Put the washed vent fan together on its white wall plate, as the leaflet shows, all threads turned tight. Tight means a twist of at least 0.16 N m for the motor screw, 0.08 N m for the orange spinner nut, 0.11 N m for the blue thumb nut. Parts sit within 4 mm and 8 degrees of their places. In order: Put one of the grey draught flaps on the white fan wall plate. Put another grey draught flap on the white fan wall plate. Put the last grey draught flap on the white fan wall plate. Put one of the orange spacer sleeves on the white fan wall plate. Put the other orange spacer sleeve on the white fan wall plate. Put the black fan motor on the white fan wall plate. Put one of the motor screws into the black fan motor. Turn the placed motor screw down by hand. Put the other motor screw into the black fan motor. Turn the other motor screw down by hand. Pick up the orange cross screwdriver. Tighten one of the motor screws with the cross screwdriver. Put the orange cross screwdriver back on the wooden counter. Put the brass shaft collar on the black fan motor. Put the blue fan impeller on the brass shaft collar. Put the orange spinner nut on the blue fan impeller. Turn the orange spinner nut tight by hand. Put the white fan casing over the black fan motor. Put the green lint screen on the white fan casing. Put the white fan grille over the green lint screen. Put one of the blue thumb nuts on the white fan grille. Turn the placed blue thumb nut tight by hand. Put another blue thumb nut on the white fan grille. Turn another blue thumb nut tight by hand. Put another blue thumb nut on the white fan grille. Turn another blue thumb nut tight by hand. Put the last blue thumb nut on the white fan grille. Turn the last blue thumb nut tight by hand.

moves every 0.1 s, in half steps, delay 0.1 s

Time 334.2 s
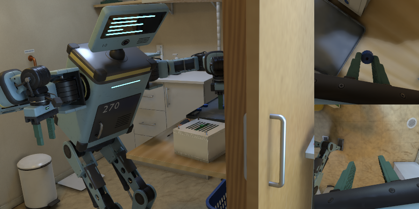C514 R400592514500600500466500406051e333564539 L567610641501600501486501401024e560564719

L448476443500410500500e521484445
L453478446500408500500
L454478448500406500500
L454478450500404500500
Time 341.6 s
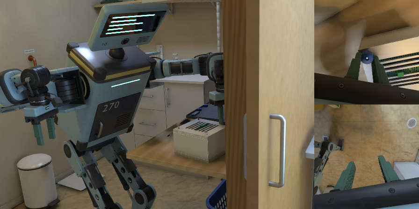C514 R400592514500600500466500406051e333563539 L559604566500600500404500472024e557557643

hold
hold
L500500498500500500510
L500500498500500500508
hold
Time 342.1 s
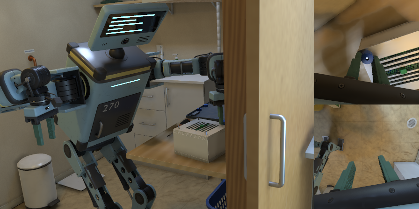C514 R400592514500600500466500406051e333563539 L559604566500600500403500476029e557557643

L500500500
L500500500500492500500
L501500498500452500500
L502500493500410498500
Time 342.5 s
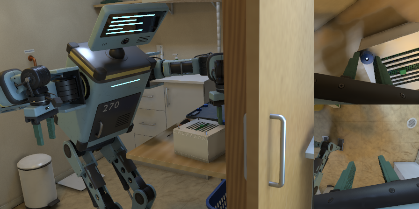C514 R400592514500600500466500406051e333563539 L559604566500600500405500470032e556557642

L501500496500390498500e498490499
L500500498500384498500
L500498500500384500500
L500500500500386500500
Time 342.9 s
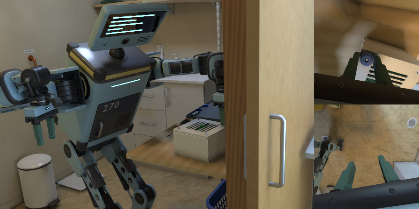C514 R400592514500600500466500406051e333563539 L559603565501600500456500410032e556556642

L500500500500384498500
L500500500500384498500
L500500500498384500500
L500502500498384500500
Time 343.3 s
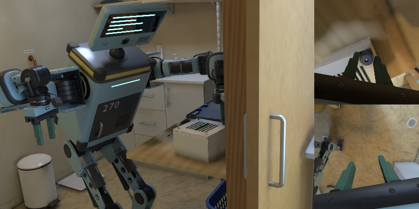C514 R400592514500600500466500406051e333563539 L559603565500600500529500404032e556555642

L500502500500384500500e500494500
L500500500500384498500
L500498500500384498500
L500498500500384500500
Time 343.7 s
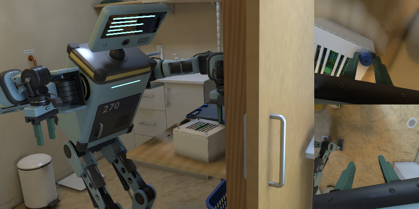C514 R400592514500600500466500406051e333564539 L559604565500600500591500459032e556555642

L500502502500386500500
L500500500500386500500
L500500500500384500500e500486500
L500500500500384500500
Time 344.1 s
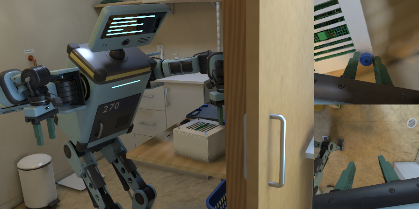C514 R400592514500600500466500406051e333564539 L559604565500600500586500552032e556553642

L500498500501384498500
L500500500501384498500
L500500500500384498500
L500500500500392500468
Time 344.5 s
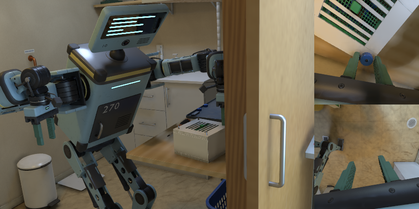C514 R400592514500600500466500406051e333565539 L559604565500600500517500599032e556552642

L502500500500432500500
L500500500500476500500
hold
L500500500500508500500
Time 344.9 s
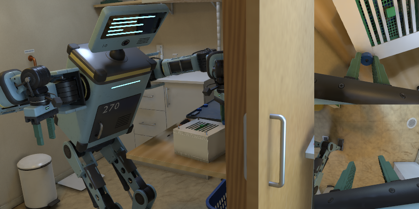C514 R400592514500600500466500406051e333565539 L559603565500600500476500597024e556551642

L500500500500548500500
L500502500500590500500
L500502500500612500500
L500502500500614502500
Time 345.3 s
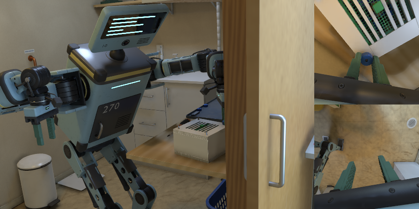C514 R400592514500600500466500406051e333565539 L559604565500600500520500598024e556552642

L500502500500616502500
L500502500500616502500
L500502500500616502500
L500502500500616502500e500502500
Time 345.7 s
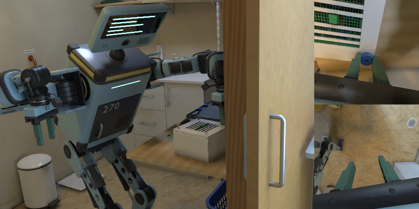C514 R400592514500600500466500406051e333565539 L559604565500600500581500558024e556554642

L500502500500616502500
L500502500500616502500
L500502500500616502500
L500502500500616502500
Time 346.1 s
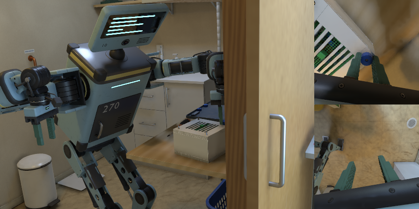C514 R400592514500600500466500406051e333564539 L559604565501600500594499466024e556555642

L500502500500616502500
L500502500502616501500
L500502500502616501500
L500502500502616501500
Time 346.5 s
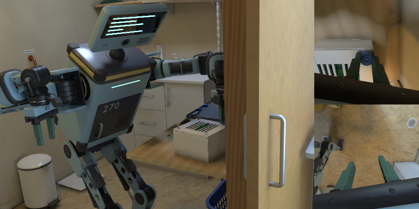C514 R400592514500600500466500406051e333564539 L559604565501600499546499411024e556556642

L500502500502616501500e498498500
L500502500502614501500
L500502500502616501500
L500502500502616501500
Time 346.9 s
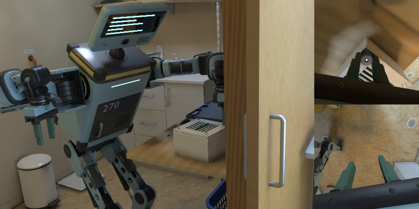C514 R400592514500600500466500406051e333564539 L559604565500600499454500411024e556556642

L500502500500618502500
L500500500500608500500
L500500500500568500500
L500500500500526500500
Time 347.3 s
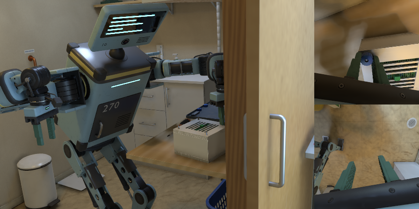C514 R400592514500600500466500406051e333564539 L559604565500600500406500465024e556557642

hold
hold
L500500500500500500510
L500500500500500500508
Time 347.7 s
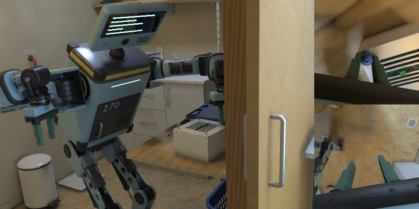C514 R400592514500600500466500406051e333564539 L559604565500600500403500476024e556557642

hold
hold
L500500500500492500500
L500500500500452500500
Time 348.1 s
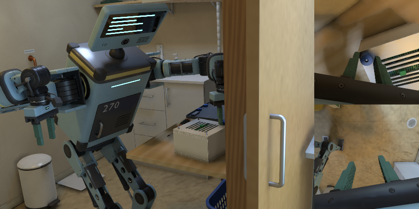C514 R400592514500600500466500406051e333564539 L559604565500600500403500476032e556557642

L500500500500410500500
L500500500500388500500
L500500500500384500500e500492498
L500500500500384500500
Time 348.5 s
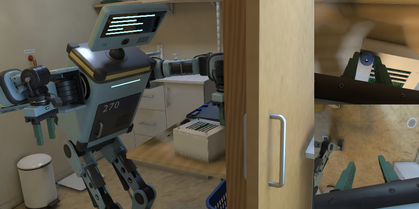C514 R400592514500600500466500406051e333564539 L559604565500600500446500416032e556556642

L500498500500384498500
L502498500500384498500
L500500500500384500500
L500502500500384500500
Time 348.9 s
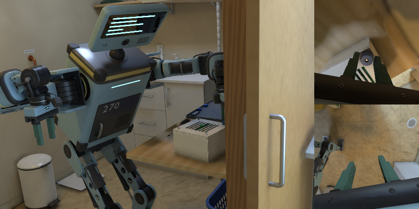C514 R400592514500600500466500406051e333564539 L559604565500600500529500404032e556556642

L500502500500384500500
L500500500500382498500e500492498
L500500500500384498500
L500498500500386500500
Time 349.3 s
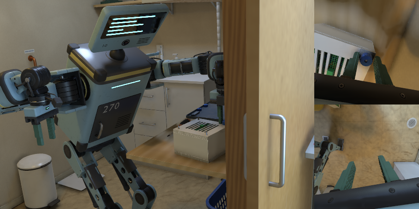C514 R400592514500600500466500406051e333565539 L559604565500600500591500459032e556555642

L500498500500384500500
L500500500500384498500
L500502500500386498500
L500500500500384498500e499488504
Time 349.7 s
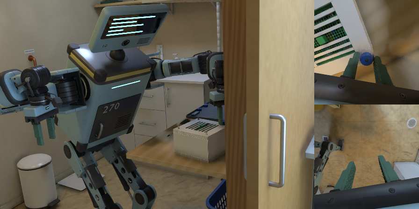C514 R400592514500600500466500406051e333565539 L559604565500600500591500542032e556554642

L500500500500384500500
L500498500500384500500
L500502500500384500500
L500500500500384498500
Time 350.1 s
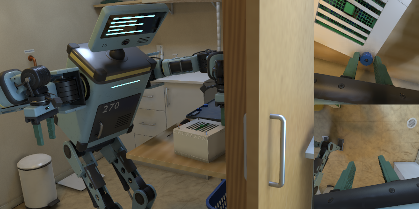C514 R400592514500600500466500406051e333564539 L559604565500600500538500592032e556553642

L500500500500390498468
L500500500500430500500
hold
hold
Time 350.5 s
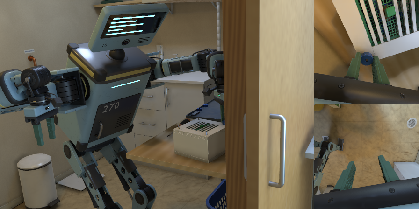C514 R400592514500600500466500406051e333564539 L559604565500600500476500597024e556552642

L500500500500508500500
L500500500500548500500
L500502500500590500500
L500502500500610502500
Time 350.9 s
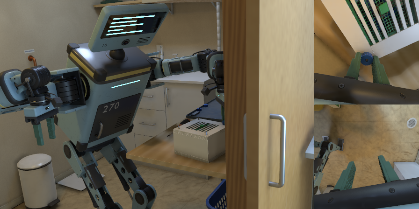C514 R400592514500600500466500406051e333564539 L559604565500600500510500599024e556553642

L500502500500614502500
L500502500500616500500
L500502500500616500500e500500502
L500502500500616502500
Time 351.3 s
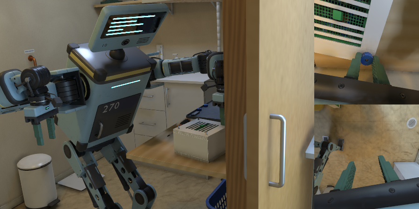C514 R400592514500600500466500406051e333564539 L559604565500600500575500566024e556554642

L500502500500616502500
L500502500500616500500
L500502502500614500500
L500502502500616502500
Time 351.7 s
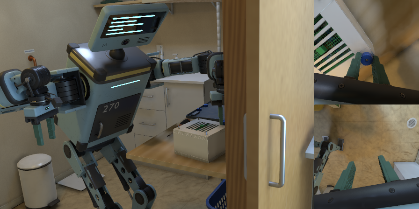C514 R400592514500600500466500406051e333564539 L559604565500600500599500487024e556554642

L500502502500616502500
L500502502500618502500
L500502502502616501500
L502502500502616501500
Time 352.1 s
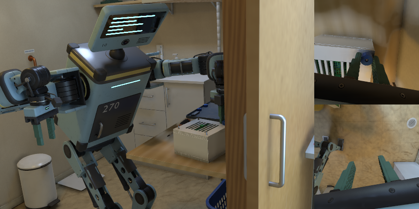C514 R400592514500600500466500406051e333564539 L559604565500600499555499416024e556556642

L502502500502616501500
L502502500500616502500e500498498
L502502500500616502500
L502502500500616500500
